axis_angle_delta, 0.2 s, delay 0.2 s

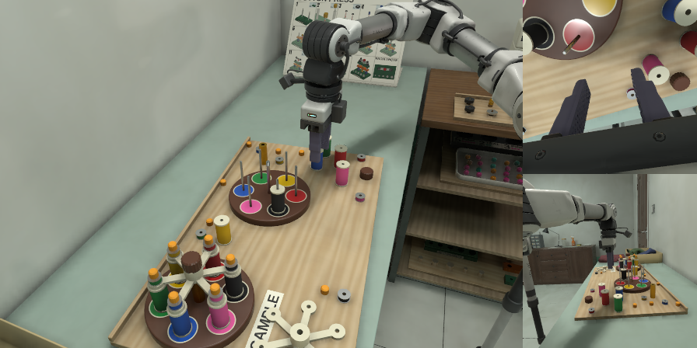R 627 75 134, 1 0 -100, 0 -100 0, 45. Base. Camera 406 742 576, 39 -71 -58, -89 -45 -5

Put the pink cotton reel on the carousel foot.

position: -3.4 -6.1 -3.1; rotation: -0.27 0.96 -0.03 0.5
base: 0.0 0.0 0.0
